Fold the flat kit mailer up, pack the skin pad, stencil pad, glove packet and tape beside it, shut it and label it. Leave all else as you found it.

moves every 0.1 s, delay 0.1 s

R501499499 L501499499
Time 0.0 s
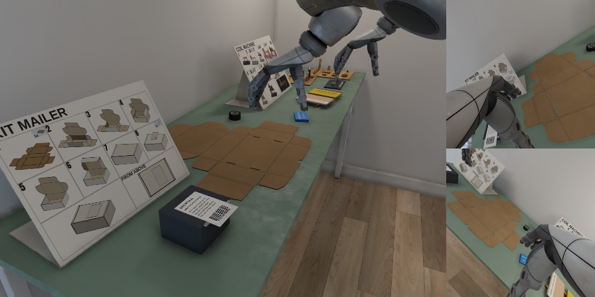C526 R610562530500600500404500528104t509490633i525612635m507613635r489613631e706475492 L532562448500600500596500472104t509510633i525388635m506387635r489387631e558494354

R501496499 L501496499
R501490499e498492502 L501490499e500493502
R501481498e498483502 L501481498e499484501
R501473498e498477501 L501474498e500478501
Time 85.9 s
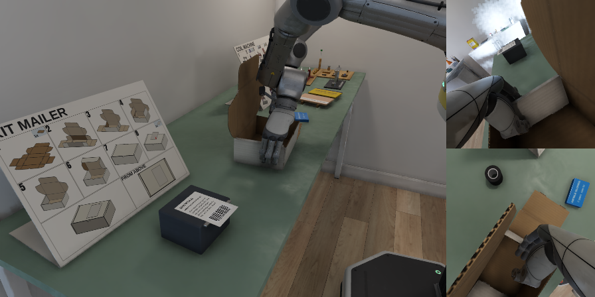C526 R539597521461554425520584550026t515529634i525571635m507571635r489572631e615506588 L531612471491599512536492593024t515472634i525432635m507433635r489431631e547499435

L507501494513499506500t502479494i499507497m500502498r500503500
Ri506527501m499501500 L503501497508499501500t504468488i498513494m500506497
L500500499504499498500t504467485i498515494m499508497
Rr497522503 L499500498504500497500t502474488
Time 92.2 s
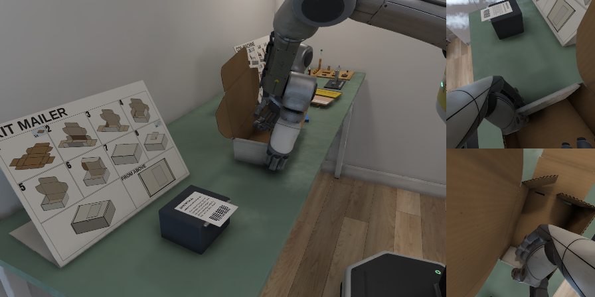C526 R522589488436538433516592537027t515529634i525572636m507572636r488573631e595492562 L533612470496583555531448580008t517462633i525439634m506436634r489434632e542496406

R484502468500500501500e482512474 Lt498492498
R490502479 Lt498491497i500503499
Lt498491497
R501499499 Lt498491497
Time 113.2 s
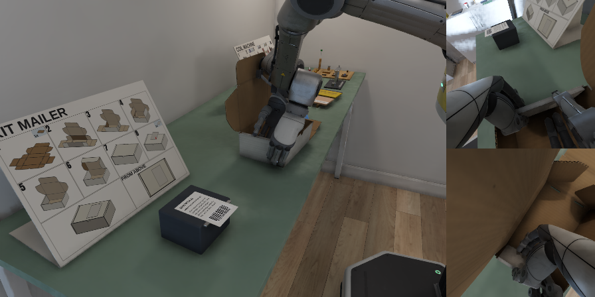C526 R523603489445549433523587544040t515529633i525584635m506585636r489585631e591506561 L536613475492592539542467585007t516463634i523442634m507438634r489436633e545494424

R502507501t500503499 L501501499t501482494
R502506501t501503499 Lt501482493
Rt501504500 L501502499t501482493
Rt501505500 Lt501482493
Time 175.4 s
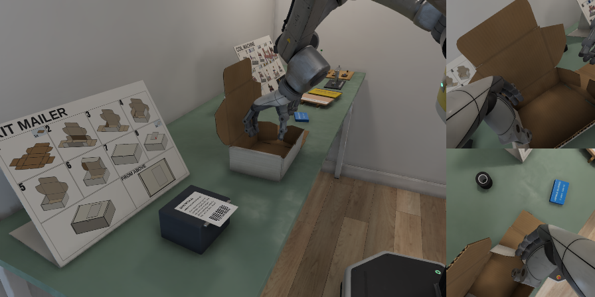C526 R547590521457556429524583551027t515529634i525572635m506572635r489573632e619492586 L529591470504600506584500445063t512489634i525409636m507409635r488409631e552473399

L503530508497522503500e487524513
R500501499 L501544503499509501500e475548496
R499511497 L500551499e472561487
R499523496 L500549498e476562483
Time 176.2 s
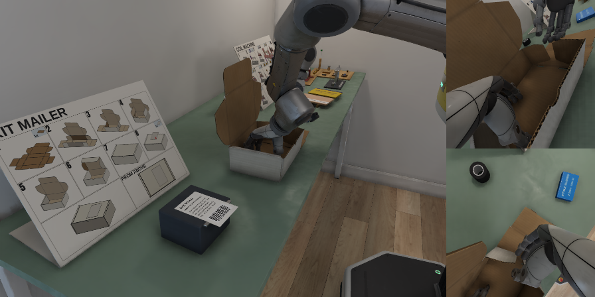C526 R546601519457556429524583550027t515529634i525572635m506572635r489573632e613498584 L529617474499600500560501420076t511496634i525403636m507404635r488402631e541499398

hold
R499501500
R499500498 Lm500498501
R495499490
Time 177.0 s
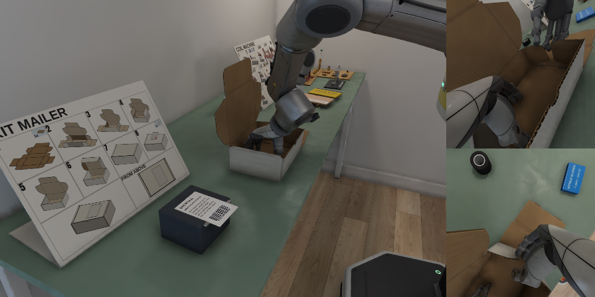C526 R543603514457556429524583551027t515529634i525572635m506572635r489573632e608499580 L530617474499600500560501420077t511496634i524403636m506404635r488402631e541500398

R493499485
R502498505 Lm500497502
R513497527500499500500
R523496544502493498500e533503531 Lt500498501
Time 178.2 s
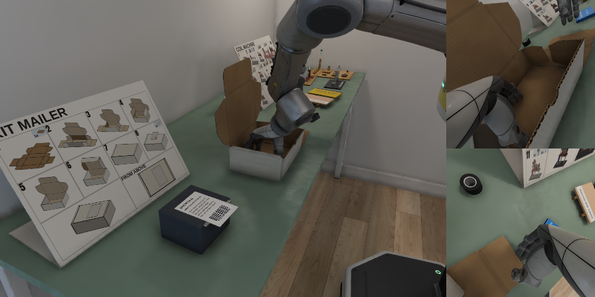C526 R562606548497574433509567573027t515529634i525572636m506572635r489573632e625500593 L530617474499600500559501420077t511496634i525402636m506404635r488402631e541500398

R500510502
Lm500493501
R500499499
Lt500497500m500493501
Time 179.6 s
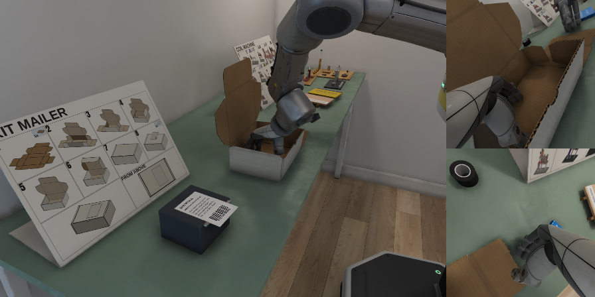C526 R562613549500573432508568573027t515529634i525572636m506572635r489573632e623505594 L530617473499600500560501420076t511495634i525403635m507403635r488402631e541500398

R495505490
R496502490
R497502493m500504501 Lm500491501
R499500497m500505502
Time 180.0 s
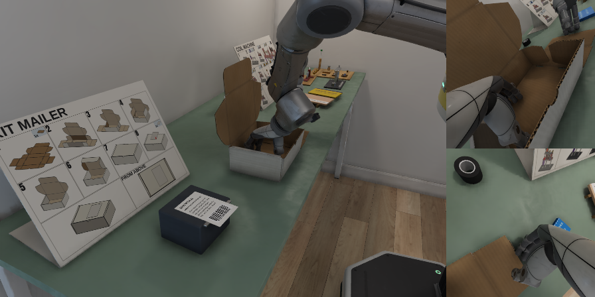C526 R561615547500574432507568573026t515529634i525573636m506569634r489573632e621507592 L530617474499600500560501420076t511495634i524403635m506403635r488402631e541500398

R499497497e499497499
R500495500m501506502
R502496504
R503501504503500500500i500497499m500500499
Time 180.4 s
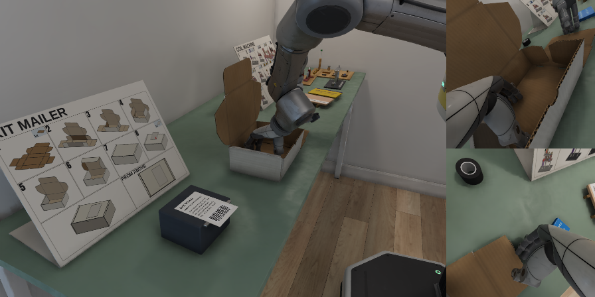C526 R561613547500573432507568573029t515529634i525573636m507574636r489573632e620505592 L530617474499600500560501420076t511495634i524403635m506403635r488402631e541500398

R502505500509500499500m500498499
R499505495511500499500i500501500
R496503491507500499500i500501500
R497502492503500499500 Lt500498500
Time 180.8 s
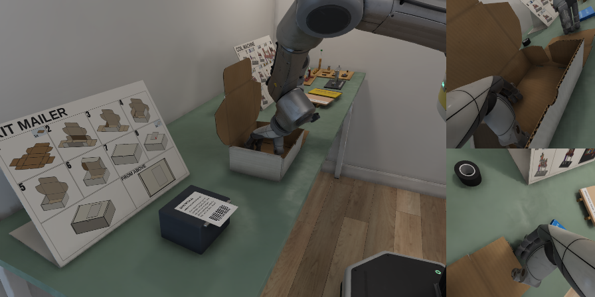C526 R561615547500580440508560580027t515529634i525572635m507571635r489573632e617503589 L530617473499600500560501420076t511495634i524403635m506402635r488402631e541500398

R498501495m500501501
R499499497 Lt500499500m500491502
R499495497
R499490497 L501510498
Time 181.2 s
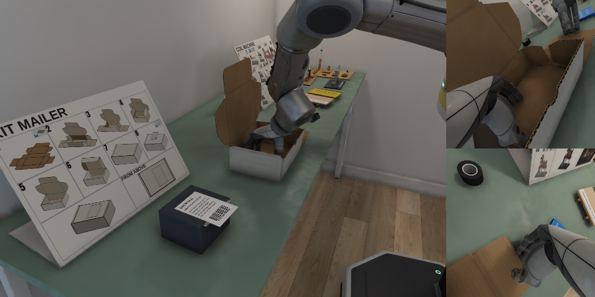C526 R561615546501581441508558581028t515529634i525574635m507572636r489573632e615502587 L530617474499600500560501420076t511496634i524403635m506403635r488402631e541500398

R498484497i500497500
R498480497
R498479496i500495500 Lm500490501
R497478494499500500500e504487498
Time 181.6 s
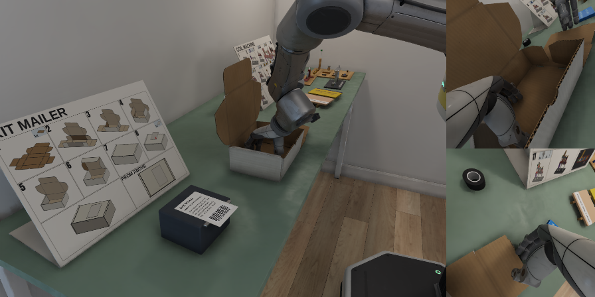C526 R560608545500581441508558581029t515529634i525574636m507572636r489573632e616499587 L530617473499600500560501420076t511495634i524403635m507403635r488402631e541500398

R496474492i500495499e503487497
R495471490498501501500e505486498
R494470487496504501500
R493472485495507501500i500496499
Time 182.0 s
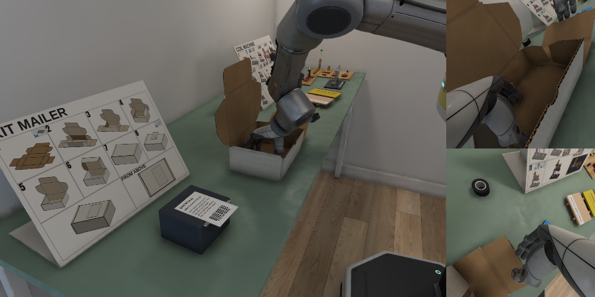C526 R559598542499580440509560580028t515529634i525572636m507572636r489573632e619493586 L530617473499600500560501420076t511495634i524403635m507403635r488402631e541500398

R491474482495509502500 Lm500490501
R490478480496510502500
R489481477496510502500
R489486476498510502500i500499500
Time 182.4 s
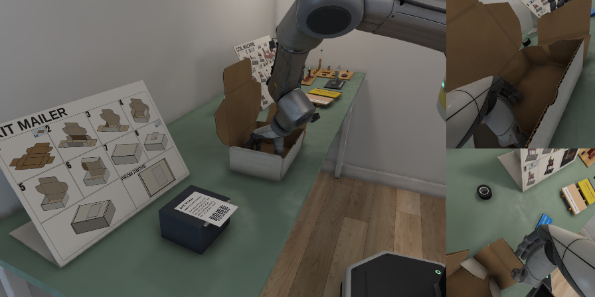C526 R555588535489576436518565574026t515529634i525569635m507572636r489573632e620488586 L530617473499600500560501420076t511495634i524403635m507402635r488402631e541500398

R491492475502510501500i500501500e484488481
R494498476507509498500e476485472 Lt500499500
R497503477512508496500i500502501e470484463
R499505479515508495500i500502501e467485458
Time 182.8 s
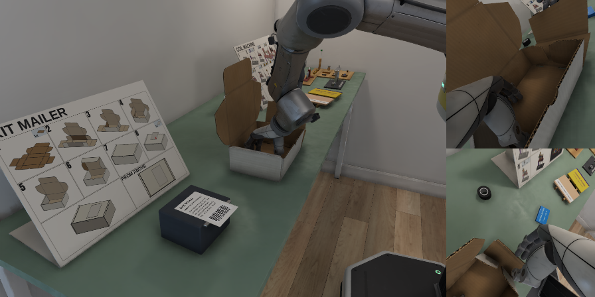C526 R552585526481580443528561574027t515529634i525570635m507572636r489573632e615483578 L530617473499600500560501420076t511495634i524403635m507402635r488402631e541500398

R499506480516508495500e467488454
R498506480517507494500i500501500e466492450
R496508478517504493500e465499447
R493508476517502492500e466504444 Lt500500501
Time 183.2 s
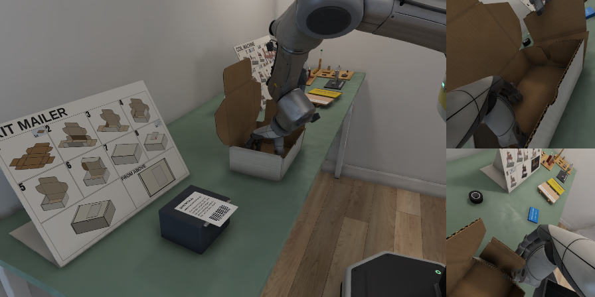C526 R552587519482592464540540582028t515529634i525573636m507573636r489573632e602478561 L530617473499600500560501420076t511495634i524403635m507402635r488402631e541500398

R491509474516501491500e467511443
R490508471513500493500i500499499e472514447
R488507467508500496500m499499499 Lm500490502
R491506471504500499500
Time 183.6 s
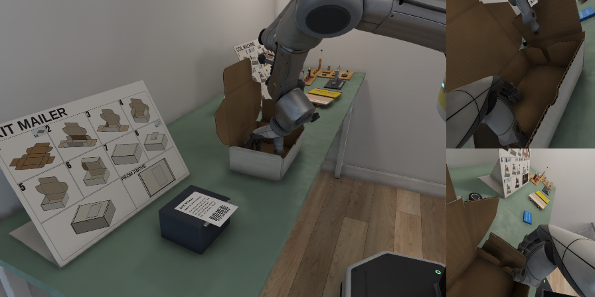C526 R548591509492598483544519588028t515529634i525573635m507573636r489573632e590480539 L530617473499600500560501420076t511495634i524403635m507402635r488402631e541500398

R495503485m500499499 Lt500499500i500502500m500498501
R499501496i499499501m500499500 Lt500494500i500504500m500502500
Lt500489500i500506500m500504500
Lt500490500i500504500
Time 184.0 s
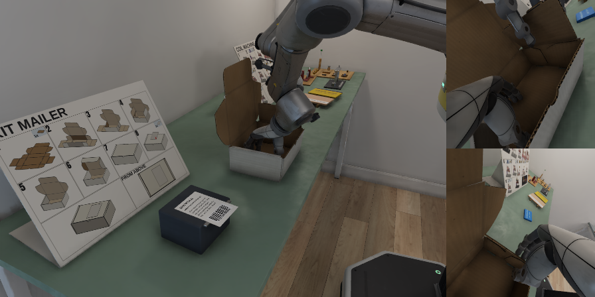C526 R547592503492599485544517588028t515529634i525572636m506572635r489573632e587483531 L530617473499600500560501420075t511495634i524405635m507402635r488402631e541500398

Ri500499500 Lt500492500i500502500m500502500
R501499503 Lt500495500i500500501m500501500
R505492517498500501500 Lt500496500i500499500
R510484533495500502500 Lt500497500
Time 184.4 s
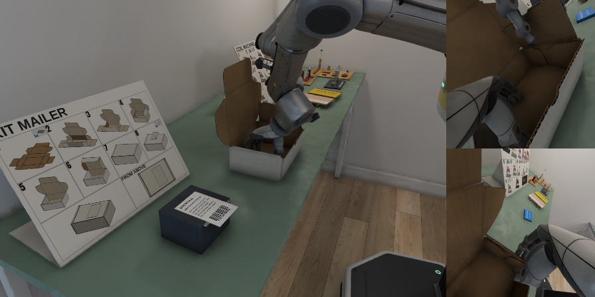C526 R547591504492599485544517588027t515529634i524572636m506572635r489573632e587482531 L530617473499600501560501420075t511495634i524405636m507403635r488402631e541500398

R514482543486500507500
R516486544478500511500i501500499e546487581 Lt500498500i500499500
R517486543475499512500e555496584 Lm500500501
R517486541477499511500t500501500i500497500m500499500r500498500e560505579 Lt500499501
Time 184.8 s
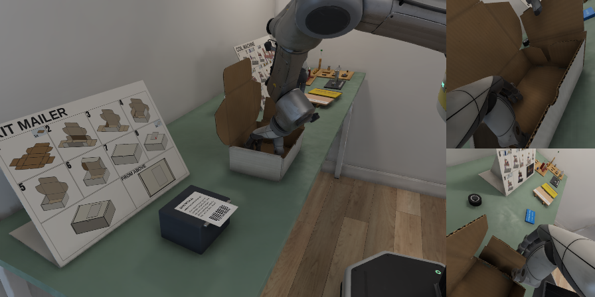C526 R552585519481591464540541582027t515529634i525571635m506572635r489573632e599476554 L530617473499600501560501420075t511496633i524405635m507403634r488402631e541500398

R521494539477500511500t501504500m500496500r500495500e564518574
R525506537476500511500i500496500r500495500e568531571
R529517536474500512500t501504500m500497500e572544566 Lt500499500
R529522533474500512500i500498500m501500500e571550555
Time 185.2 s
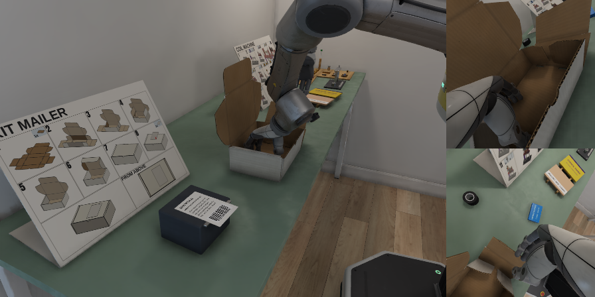C526 R559582532470574439532568566021t516532634i525568635m506568635r489568632e626481585 L530617473499600500560500420075t511495634i524405635m507403635r488402631e541500398

R520516522483500509500t501511497i499493498m500497499
Rt500501500i500499500m500499500
Rt500504499i500498499m500498500
Rt499495502i500503501m500501501
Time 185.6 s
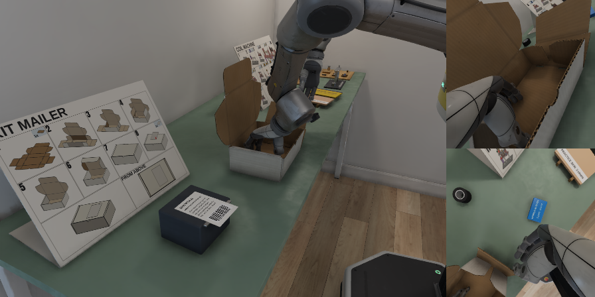C526 R566587541462552424522585547011t517538633i525564635m506566635r489567632e646495600 L530617474499600500560501420075t511496634i524405635m506403635r488402631e541500398

Li501498500
R500501500
R500501500
R500501499
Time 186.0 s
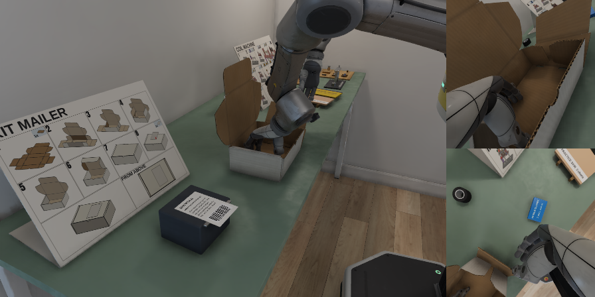C526 R566587541462553424523585547016t516534634i524566635m506567635r489567632e646495600 L530617474499600500560501420075t511496634i524405635m506403635r488402631e541500398

hold
R500500499
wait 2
R497519496
R494534492
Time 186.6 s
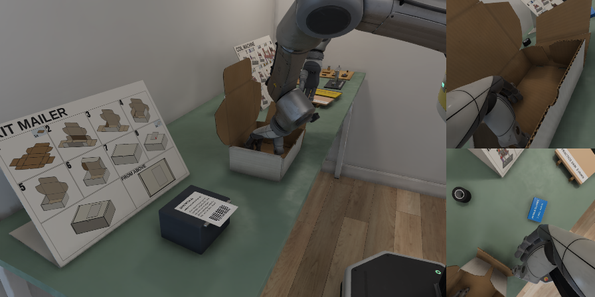C526 R566588541462553424523585548016t516534634i524566635m506567635r489567632e646495600 L530617474499600500560501420075t511496634i524405635m507403635r488402631e541500398

R490531484
R488514477500500500500t500499500i500502500m500501500r500501500
R487504472499500500500t499495500i500505500m500505500r500505500
R487502471498500501500t500499500i500501500m500501500r500501500e473502488
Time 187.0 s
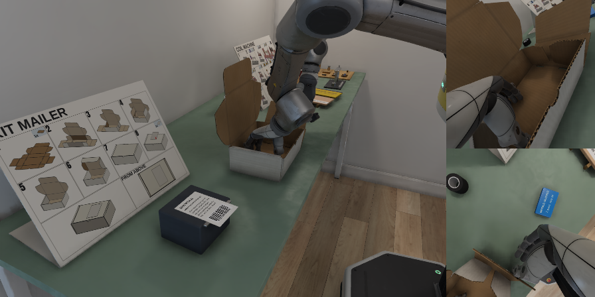C526 R562598534463552423523585547018t516534634i524567635m506568635r489568632e636500598 L530617474499600500560501420075t511496634i524406635m507404635r488402631e541500398

R487502472t499496500i500503500m500503500r500503500
R487502473499500501500t499493500i500506500m500505500r500505500
R487501473t498488499i500509500m500509500r500509500
R487500473t498485499i500510500m500510500r500510500
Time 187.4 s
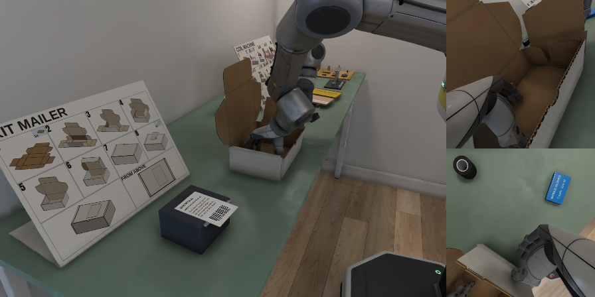C526 R557599523462550422522586545030t515528634i525573635m506573635r489574632e625500593 L530617474499600500560501420075t511496634i525405635m507403635r488402631e541500398

R487500474t497484499i500510500m500510500r500511500
R487501474502500499500t499494500i500501500m500501500r500501500
R489501476505500498500t499496500i500501500m500501500r500501500
R490501478509500496500t500502500i500499500m500498500r500498500e467482464
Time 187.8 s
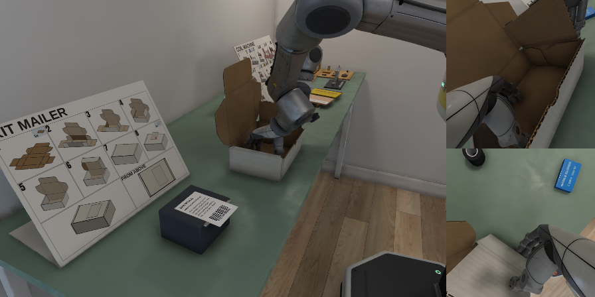C526 R552600512463552423522586547051t513515633i525582635m506582636r489582632e615500587 L530617474499600500560501420075t511496634i525405635m507404635r488402631e541500398

R491503481517500491500t501505501i500498500m500498500r500498500e459473447
R493503484523500488500r500497500e457470436
R495502490518501492500t501505501
Rt500502500i500499500m500498500
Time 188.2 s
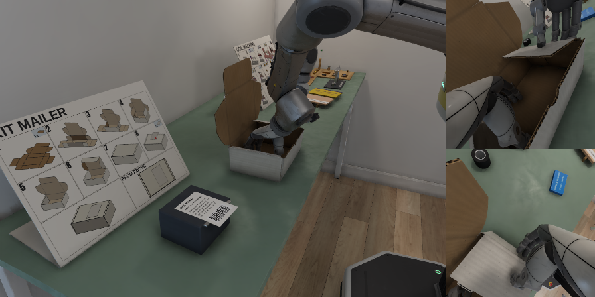C526 R549601506470572437531570565044t514520634i524580635m506580635r489580632e601490568 L530617474499600501560501420075t511496634i525405635m507403635r488402631e541500398

R500501500502500499500t500506499i500496499m500496499r500495500
Rt500506499r500494500
Rt500506499i500497500
Rt500505499
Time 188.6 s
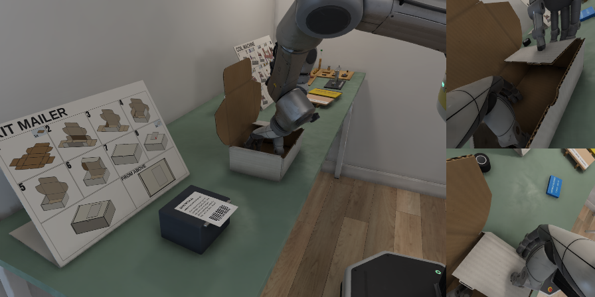C526 R549601506470574440532567567041t514521634i525578635m506579635r489575632e598487562 L530617474499600500560501420075t511496634i525405635m507403635r488402631e541500398

Rt500506499i500497500m500496500r500498499
R499501499501500499500t500506499
R499502498507500496500t500506499
R498504496514500493500t500506499e483503474
R497505494517500492500t500504500i500499500m500499500r500502500
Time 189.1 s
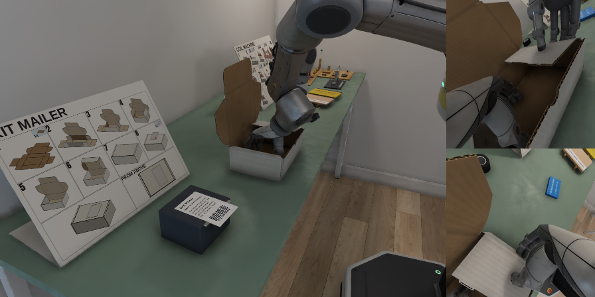C526 R549601506472577443534564569039t514522634i525577635m506578636r489574631e597487560 L530617474499600500560501420075t511496634i525405635m507403635r488402631e541500398

R497507494516500492500t500500501i500503500m500502499r500506500
R497508494515500492500t499497501i500505501m500505500r500507500
R498509495514501493500t500499500i500502500m500502500r500503500
R499510496513500494500e484514472
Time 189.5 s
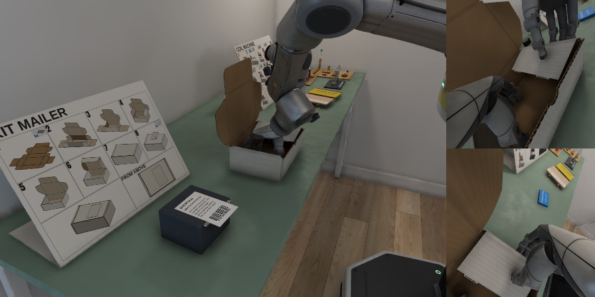C526 R548604505481590461539543581041t514522634i525579635m506579635r489579631e589488546 L530617474499600500560501420075t511496634i525405635m507403635r488402631e541500398

R500511498511500495500t500501500i500498500e487519482
R500512501508500496500i500499500m500496500r500497500e490518489
R501511502t500508499i500497499m500498499r500495500
R502510503t501508499m500499500
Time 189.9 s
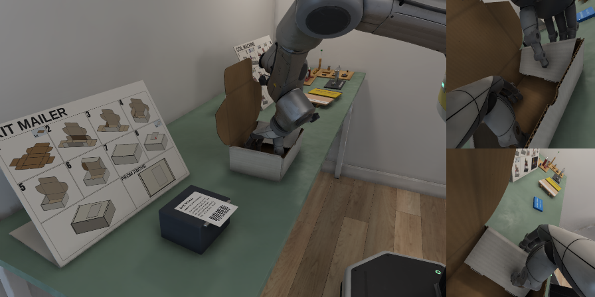C526 R548608504488596475542527587042t514521634i525578635m506578635r489579631e584493538 L530617473499600500560501420075t511496634i525405635m507403635r488402631e541500398

R503510504t501508499i500497500
R503509505500501501500t500506499r500498500
R503508505500501502500t500506499i500498500m500499500
R504506505501502505500t500507499i500497499m500497499r500498500
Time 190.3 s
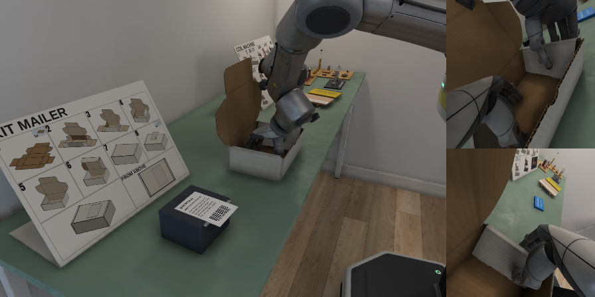C526 R549611505488596476542527587033t515527633i525575635m506577635r489574631e584495538 L530617473499600500560501420076t511496634i525405635m507403635r488402631e541500398

R504505503502503508500t500508499i500497499e500500500
R504504502503503510500t500508499i500497500m500497500r500498500e500501500
R503504502504503510500t500509498i500497500m500498500e499500496
R503504502504503509500t500510498i499496500m500497500r500498500e498498491
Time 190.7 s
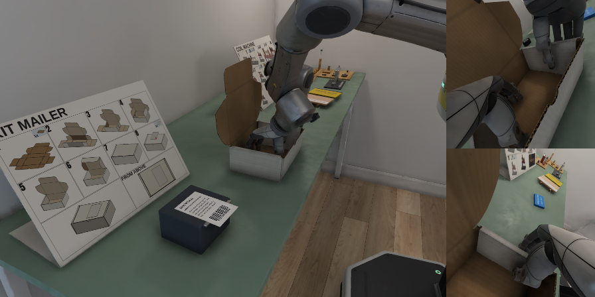C526 R550613506477595479542529586027t515530633i525572634m506574634r489572631e584494538 L530617473499600500560501420076t511496634i525405635m507403635r488402631e541500398

R503504502504503508500t501513497i499496499m500497499e497501492
R503503503503502505500t501514497i500496499m500497499r500498500e498503497
Rt501516496i500496499m500497499
Rt501516496i500496499r500498500
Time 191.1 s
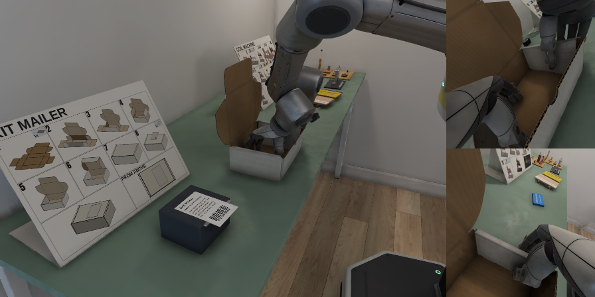C526 R550614507466592484542531586022t515531633i524567633m506571634r489570631e583493535 L530617473499600500560501420076t511495634i525404635m507403635r488402631e541500398

Rt501518495m500498500
Rt501519495
Rt502520494i499496499m500499500
Rt502521494i499495499m500499500
R501502502505500498500t502522493
R501502501510500495500t502523492i500494498m500498499
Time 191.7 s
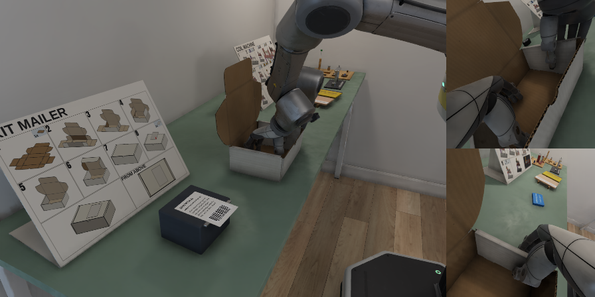C526 R550614506465592484542530586020t515531633i524565634m506568633r489568631e583493535 L530617473499600500560501420076t511495634i525404635m507403635r488402631e541500398

R500503500513500494500t502524492
R500503501512500494500t502524492i499493497m500498499
R501503503505500497500t502524492i499491497m500497499r500497499
R502504505497500501500t502524491i499489496r500496499
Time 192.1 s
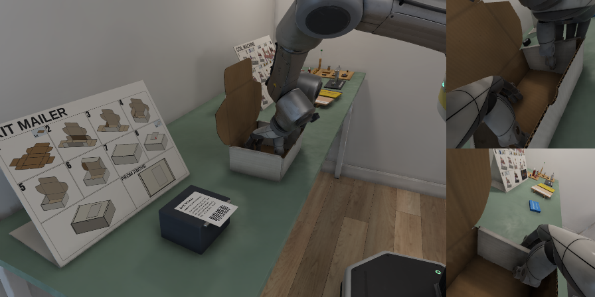C526 R550613506471596498543515589018t516533633i524566634m506568633r489568631e581495526 L530617473500600500560501420076t511495634i525404635m507402635r488402631e541500398

R503505507492500503500t502525491m500496499
R503505506491500504500t502526490i499489496
R502504506491500504500t502528489
R502504505492500504500t503530488i499490496
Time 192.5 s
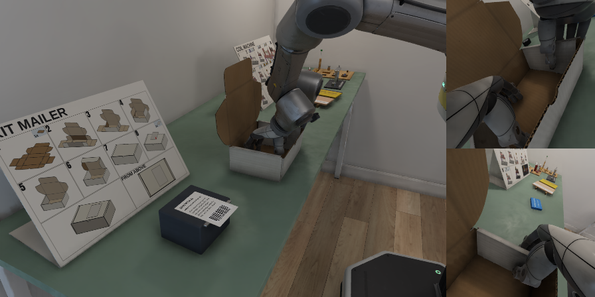C526 R550614506468594490542524587018t516532633i524565633m506566633r489567631e582494531 L530617473499600500560501420076t511495634i525404635m507402635r488402631e541500398

R502504504495500502500t503531488i499490496
Rt503532487i499490496
Rt503533486r500497500
Rt503534485i498489496m500497499
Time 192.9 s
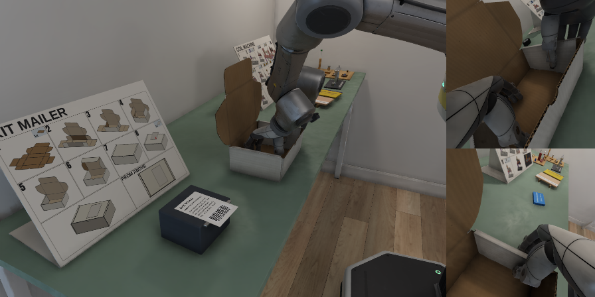C526 R550614507464592483541532585016t516533633i524563633m506566633r489566630e584493536 L530617473499600500560501420076t511495634i525404635m507403635r488402631e541500398

Rt503534485
Rt503533486r500499500
Rt502531487i499489496r500501500
Rt502529487r500500499
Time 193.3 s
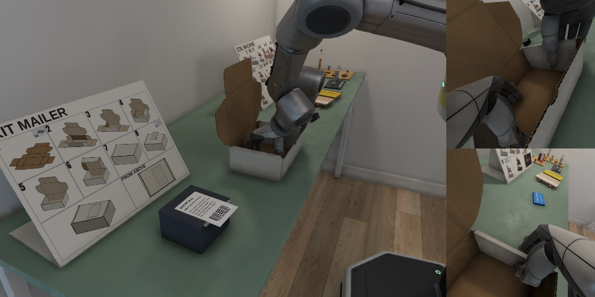C526 R550614507464592483541532585012t516536632i523563633m507565632r489566631e584493536 L530617473499600500560501420076t511495634i525404635m507403635r488402631e541500398

Rt502529487r500498499
R500503502504501497500t502529487r500495499
R499503501511501494500t502529487r500496499
R499503499515500492500t501529487r500497499
